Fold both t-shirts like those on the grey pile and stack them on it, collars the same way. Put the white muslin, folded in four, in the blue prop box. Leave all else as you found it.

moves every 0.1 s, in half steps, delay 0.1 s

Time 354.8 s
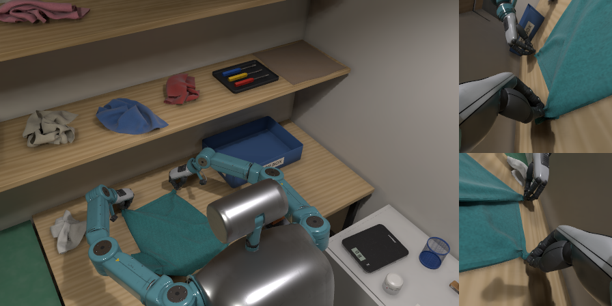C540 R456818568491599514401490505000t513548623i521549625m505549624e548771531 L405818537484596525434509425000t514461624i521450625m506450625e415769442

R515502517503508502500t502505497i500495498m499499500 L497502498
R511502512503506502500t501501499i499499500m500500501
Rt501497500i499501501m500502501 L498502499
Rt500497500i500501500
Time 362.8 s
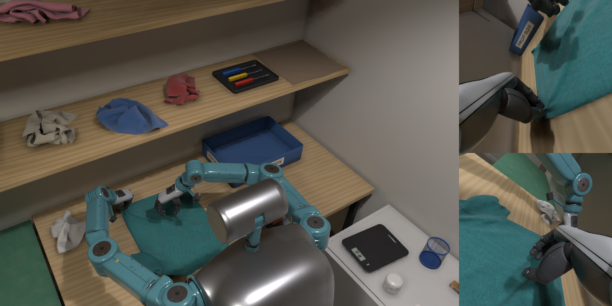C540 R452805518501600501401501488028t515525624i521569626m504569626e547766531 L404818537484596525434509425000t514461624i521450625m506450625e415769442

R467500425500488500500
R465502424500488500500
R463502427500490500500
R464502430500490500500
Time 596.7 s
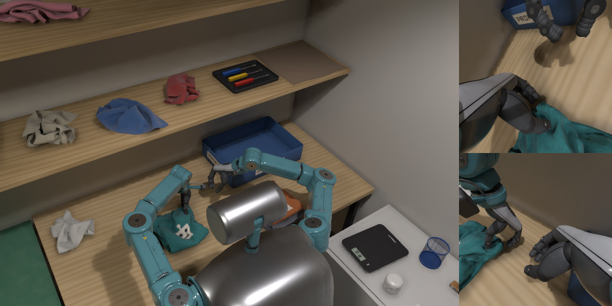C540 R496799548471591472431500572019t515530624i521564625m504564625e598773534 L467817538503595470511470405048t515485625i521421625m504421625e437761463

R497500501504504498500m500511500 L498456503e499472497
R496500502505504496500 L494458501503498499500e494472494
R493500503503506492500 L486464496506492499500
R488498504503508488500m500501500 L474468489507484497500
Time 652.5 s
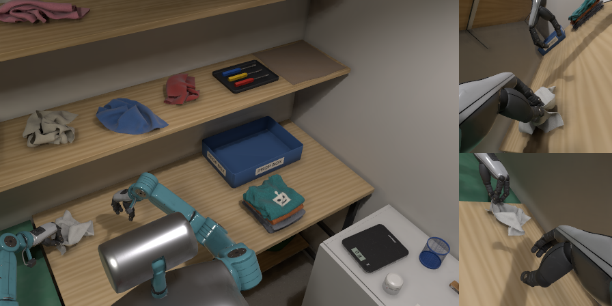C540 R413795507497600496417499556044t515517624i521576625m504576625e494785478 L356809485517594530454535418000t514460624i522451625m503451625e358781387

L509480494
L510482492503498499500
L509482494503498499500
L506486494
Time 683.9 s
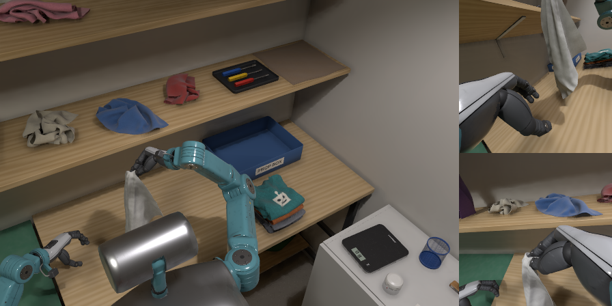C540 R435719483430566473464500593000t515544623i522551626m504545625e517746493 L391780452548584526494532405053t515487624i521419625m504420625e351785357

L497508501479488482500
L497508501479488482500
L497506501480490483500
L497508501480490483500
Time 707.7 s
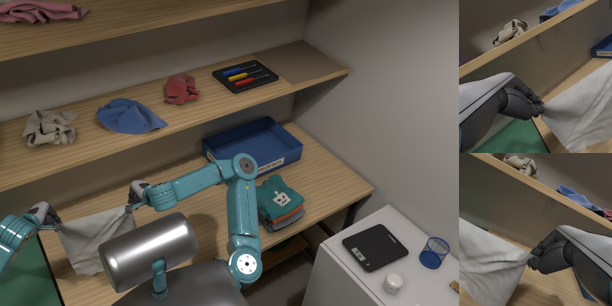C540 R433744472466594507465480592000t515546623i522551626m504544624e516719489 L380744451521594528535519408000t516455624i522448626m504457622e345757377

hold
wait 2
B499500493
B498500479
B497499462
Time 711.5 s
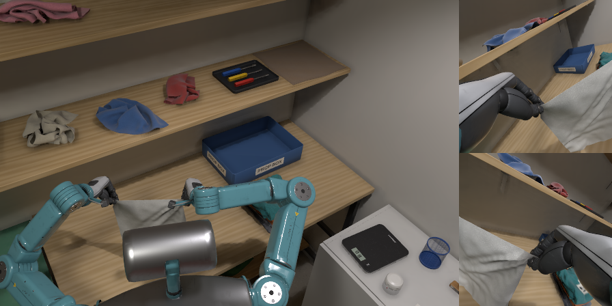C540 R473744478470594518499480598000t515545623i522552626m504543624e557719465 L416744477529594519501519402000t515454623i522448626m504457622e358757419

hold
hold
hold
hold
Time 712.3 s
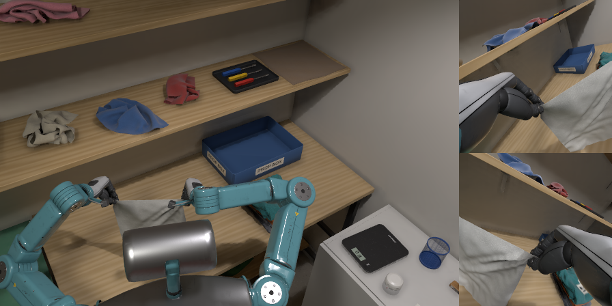C540 R473744478470594518499480598000t515545623i522552626m504543624e557719465 L416744477529594519501519402000t515454623i522448626m504457622e358757419

hold
hold
hold
hold
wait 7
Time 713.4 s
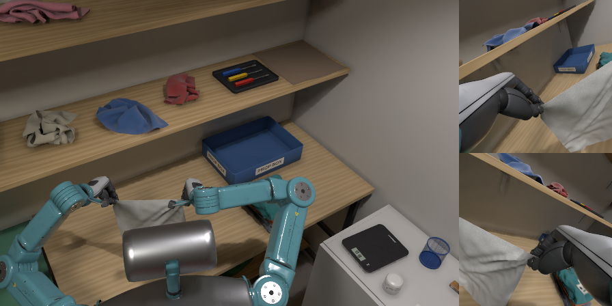C540 R473744478470594518499480598000t515545623i522552626m504543624e557719465 L416744477529594519501519402000t515454623i522448626m504457622e358757419

hold
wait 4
R499502504504502499500 L499502504504498501500
R498504508509504498500 L501504506507496504500
R498506510511506496500 L500508510511494504500
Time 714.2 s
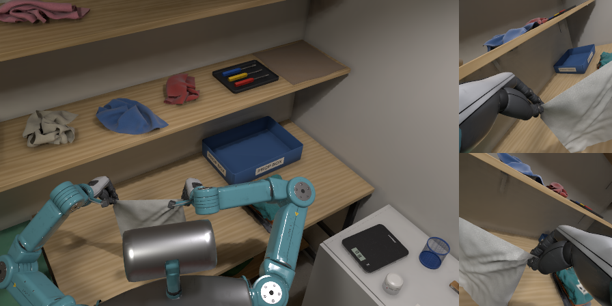C540 R473744478471594520499479598000t515545623i522552626m504543624e556719465 L416744477529594520502520402000t515454623i522448626m504457622e358757419

R500508510513508497500 L502508511513494505500
R497510512513508495500e487490501 L500510510513492505500
R497510512513508495500e484484499 L501510513515492505500
R497510512515508495500e484484499 L501510513515492505500
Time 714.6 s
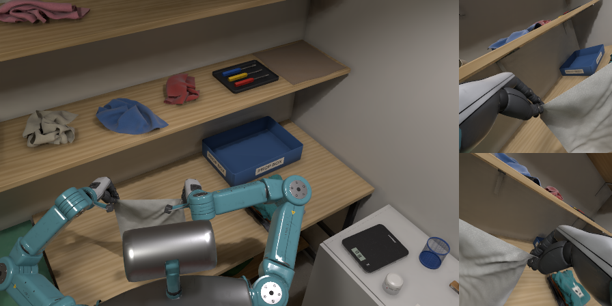C540 R473746480475592529503471596000t515545623i522552626m504543624e553718465 L416746480524592530506529404000t515454623i522448626m504457622e358759418

R499510512515508495500e482482496 L501510513515492505500
R499512512515510495500e480482498 L501514513516490503500
R499512514515510497500e480484498 L499512512516490501500
R497512512515510499500e476484497 L500512510516490501500
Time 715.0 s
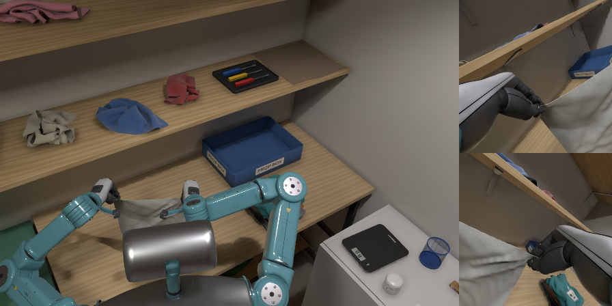C540 R473748484480589541508460591000t515545623i522551626m504543624e550714465 L416748483519589541510540409000t515454623i522448626m504457622e358762417

R498512510515512499500e476484499 L502512511514490501500
R498512510515512499500e470484498 L502512511512490501500
R498510510513510499500e474484496 L502512511512490501500
R498510508510508500500e478488497 L502510509512490501500
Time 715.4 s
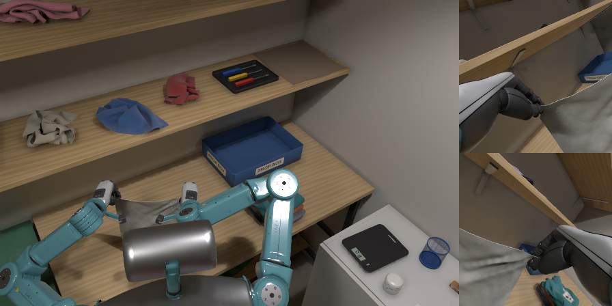C540 R473750486484584551514450586000t515545623i522551626m504543624e544711464 L416750486515584552517549415000t515454623i522448626m504457622e359765417

R499508506510508500500e480488498 L503510507510492500500
R499504504e488490497
Re496496499
R502500500
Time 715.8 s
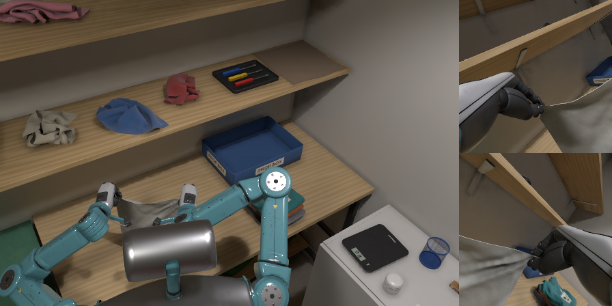C540 R472752488487581558518445581000t515545623i522551626m504543624e540709463 L417752487512581558521555419000t515454623i522448626m504457622e360768417

hold
hold
hold
hold
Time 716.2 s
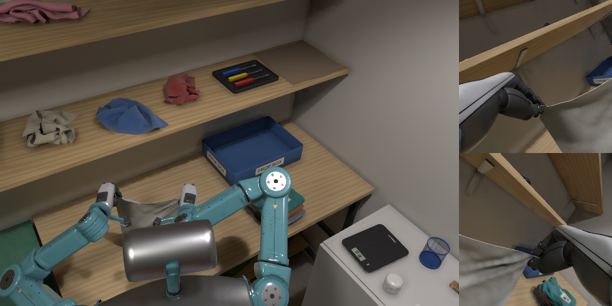C540 R473752488487581558519445581000t515545623i522551626m504543624e540709463 L417752487512581558521555419000t515454623i522448626m504457622e360768417

hold
hold
hold
hold
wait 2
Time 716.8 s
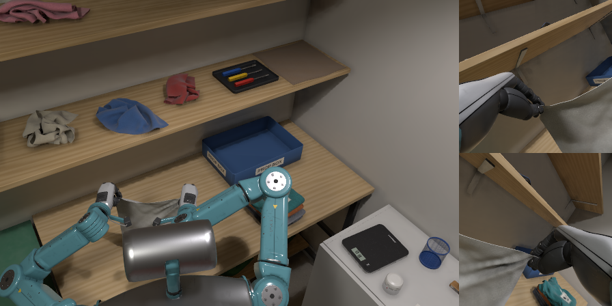C540 R473752488487581558519445581000t515545623i522551626m504543624e540709463 L417752487512581558521555419000t515454623i522448626m504457622e360768417

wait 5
R500500508 L498500508500500502500
R501500516500498498500e508490493 L498500518499502504500
R499500522501496496500e508484490 L499500522501502504500
R499498522501496496500e510484490 L499500522501502504500
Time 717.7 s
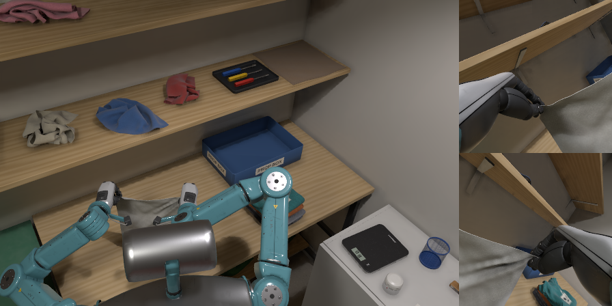C540 R473752490488581558518445581000t515545623i522551626m504543624e541708463 L416752489511581558520555419000t515454623i522448626m504457622e360768417

R499500522501498496500e511492496 L499500522502504502500
R501500523501498496500 L499500524502504502500
R501500525501496496500 L498500526501504504500
R500500527501496496500 L500498527501504504500
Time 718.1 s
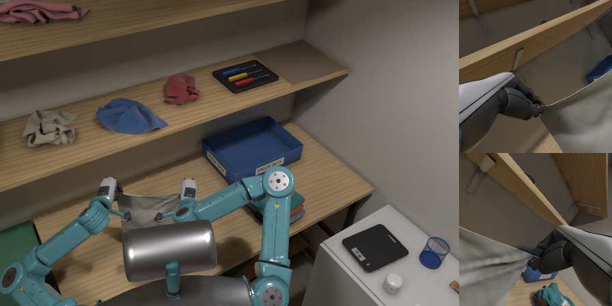C540 R473752495489581558514444581000t515545623i522551626m504543624e543706462 L416752494510581558517556419000t515454623i522448626m504457622e361768418

R500500529499496496500 L500500527501504504500
R500502531499496496500 L498500530499502506500
R501502535499496496500 L499502535499502506500
R500502539499498494500e504502501 L500502539499504506500
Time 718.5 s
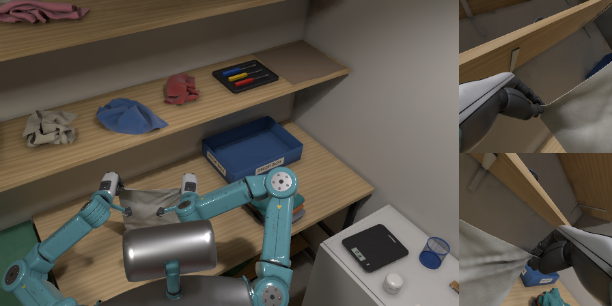C540 R473752501490581557510444582000t515545623i522551626m504543624e545708462 L416752500508581558512556418000t515454623i522448626m504457622e362767420

R500504537499498494500e504502501 L500504537501504506500
R500504531499496494500e504504501 L499504533501502506500
R501506523499496496500e504504501 L499508522499502506500
R499510512497496495500 L500510510497504505500
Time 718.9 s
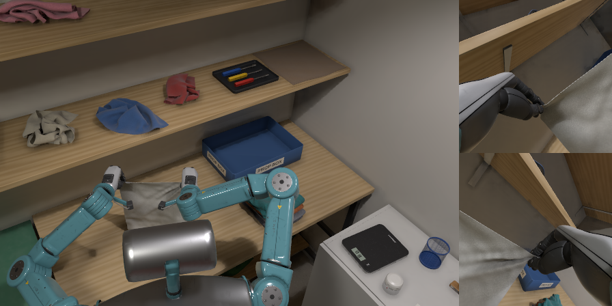C540 R473753509492582556506444583000t515546623i522551626m504543624e546709463 L416753508506582557508556418000t515454623i522448626m504457622e365766423

R498518498495496495500 L500518498495504505500
R499528487493496494500 L498526489493504505500
R502532482493496496500 L499532484493504505500
R500532480493496496500 L500534480491504502500
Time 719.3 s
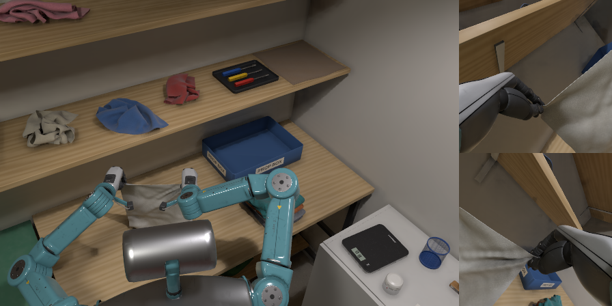C540 R473757509494585553501447585000t515546623i522551626m504543624e546710463 L416756508504584554504554416000t515454623i522448626m504457622e364766423

R500530480492498498500 L501532478491502502500
R498528479494498499500 L501528478494500501500
R501526478494500499500 L501526478494500501500
R501524476494500499500e491502502 L501524478494500501500
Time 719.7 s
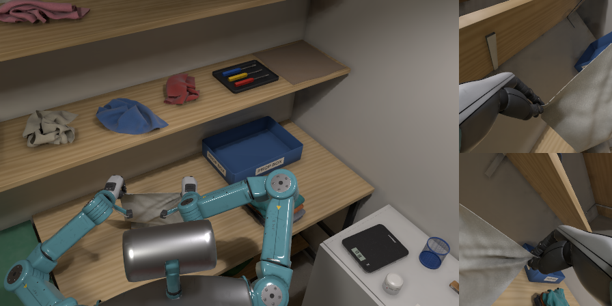C540 R473763504494587549499451587000t515546623i522551626m504544624e546712464 L416763503504587549501549413000t515454623i522448626m504457622e363769420

R500524473494500501500e491502502 L499524475494500501500
R500524473494500501500e493504503 L500524473494500499500
R502524474494500501500e493506505 L500524473492500498500e487502485
R502522474494500499500 L500522473492502500500
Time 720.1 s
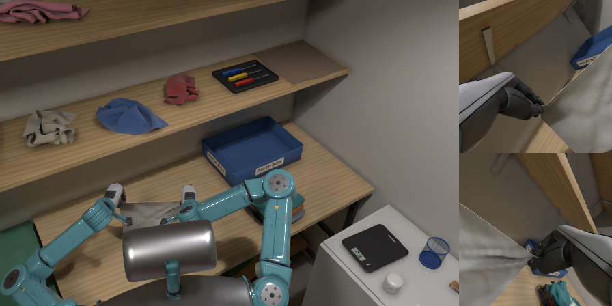C540 R473769499494589545499455589000t515546623i522551626m504544624e544713465 L416769498504589545502545411000t515454623i522448626m504457622e361771417

R500522473492500498500 L500520471494502501500
R500524473 L502524472494500501500
R500522473494500501500 L501522476494500501500
R502522474494500501500 L501522476494500501500
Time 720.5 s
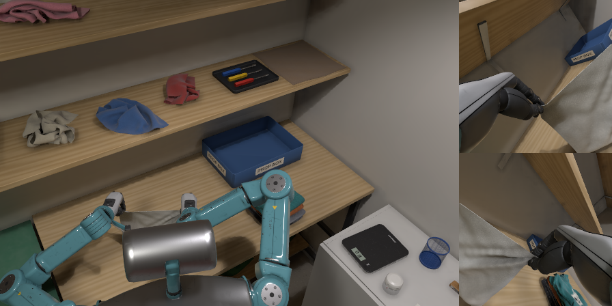C540 R473774493495591541498459591000t515546623i522551626m504544624e543715466 L416774492504591541501541409000t515454623i522448626m504457622e358771413

R501522476494500499500 L499522475494500499500
R499522477494500499500 L499524475494500499500
R499522477492500500500 L499522477494500501500
R499522477492500500500e489502502 L501522478494500501500
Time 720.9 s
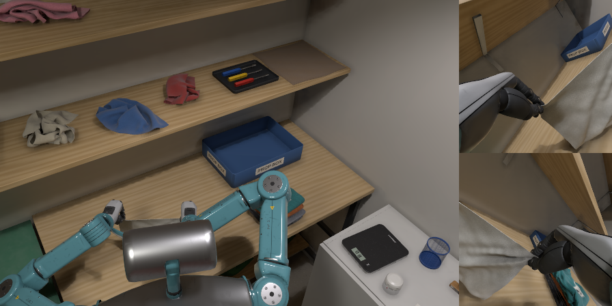C540 R473778487495593537499463593000t515546623i522551626m504544624e541717467 L416778487505593537501537407000t515454623i522448626m504457622e357773410

R501520478494500501500e487504501 L501520478494500501500
R501520478496500499500 L501520478494500501500
R500520480494500499500 L500520480494500501500
R500520480494500501500 L500520482494500499500
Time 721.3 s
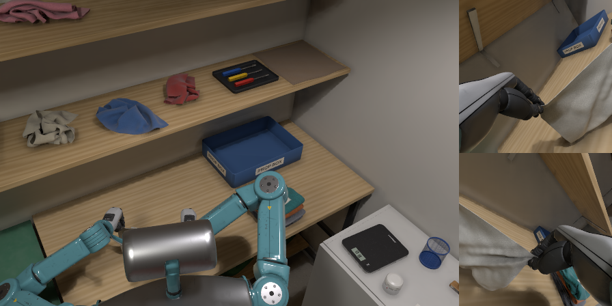C540 R473783482494594533499467594000t515546623i522552626m504544624e539718468 L416783481504594533501533406000t515454623i522448626m504457622e356774407

R500520480494500501500 L500518480494500499500
R500518482 L500518480494500501500
R500518482496500499500 L500518482494500501500
R500516482494500499500 L499518484
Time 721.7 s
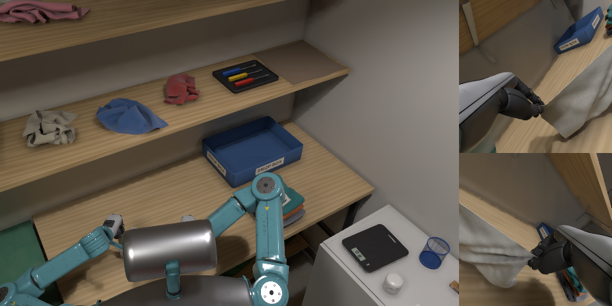C540 R473787478494595529498470596000t515546623i522552626m504544624e537721469 L416787477504596529501529404000t515454623i522448626m504457622e355775405

R499516484494500499500 L501516484496500499500
R501516484496500501500 L501514484496500501500
R501514486496500501500 L499514485496500501500
R501512488496500499500 L499514487496500499500
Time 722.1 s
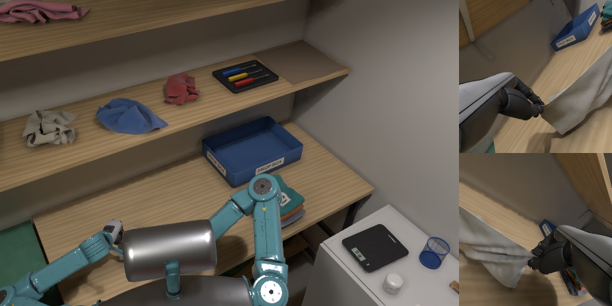C540 R473791474495596526498474596000t515546623i522552626m504544624e535723470 L416791473504596526501526404000t515454623i522448626m504457622e354776402

R500508492 L500508492
hold
hold
hold
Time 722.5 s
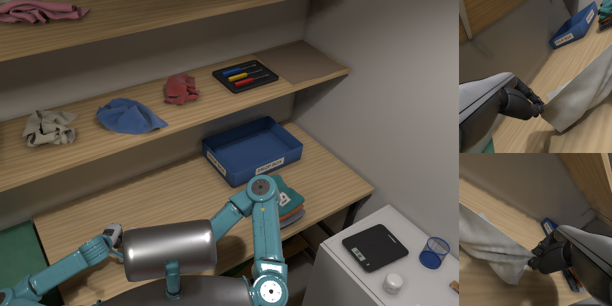C540 R473793472495597525498475597000t515546623i522552626m504544624e534724470 L416792471505597525501525403000t515454623i522448626m504457622e354776401

hold
hold
hold
hold
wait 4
